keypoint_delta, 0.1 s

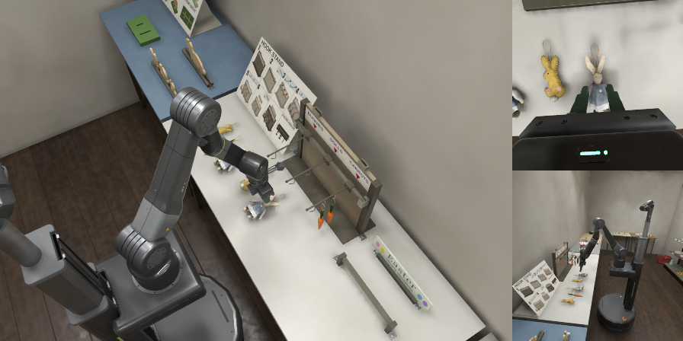R -26 1369 809, 12 99 7, 51 0 -86, 33. Base. Camera 1456, -3 83 56, 100 4 0

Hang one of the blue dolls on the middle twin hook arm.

R516530509481501489481501489
